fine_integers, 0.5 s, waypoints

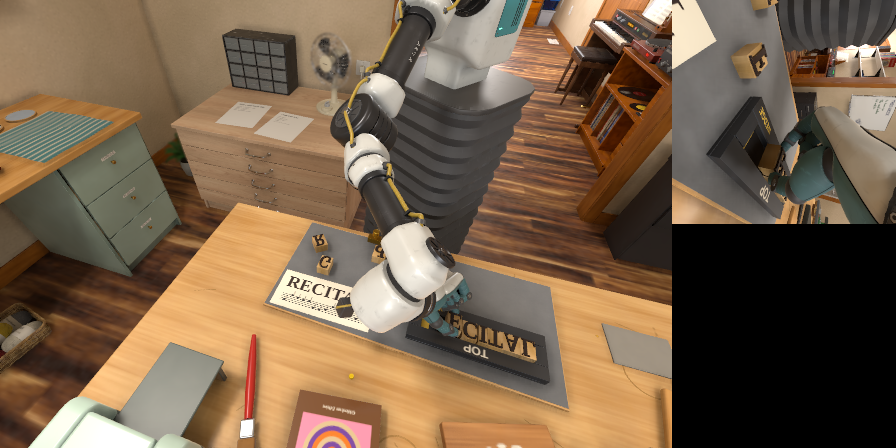R 407 -458 51, 57 37 -74, -57 82 -2, 17, tips 14 24 124, 15 68 125, 7 45 63, -10 43 56, -22 42 51. Base. Camera 505 -797 559, -57 43 -70, 58 81 2
40693,-45780,5128,-7245,23020,2588,1716,1400,2439,12400,1522,6794,12517,670,4517,6304,-1010,4258,5569,-2191,4210,5114,0,0,0

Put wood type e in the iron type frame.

41134,-45511,4084,-7247,23019,2578,193,1502,3924,12016,1713,5387,12124,672,4521,6300,-1020,4277,5532,-2149,4215,5128,11,9,0
